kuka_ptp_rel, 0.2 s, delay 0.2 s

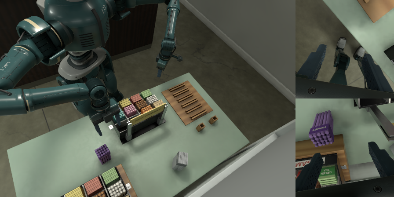R joints 116 60 -121 127 -103 74 88, 416 -259 240, 29 -10 -95, 34 94 1, 76. L joints 90 59 -113 119 79 -70 75, 373 245 121, -1 0 -100, 21 -98 0, 60. Torso joints 489. Base. Camera 668 -465 957, -24 49 -83, 81 58 10

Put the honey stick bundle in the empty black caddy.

R: PTP_REL {A1 -4.11, A2 1.29, A3 -1.45, A4 -3.17, A5 -2.48, A6 -3.86, A7 -3.47}
L: PTP_REL {A1 -0.01, A2 0.05, A3 -0.01, A4 -0.03, A5 0.01, A6 0.03, A7 -0.07}
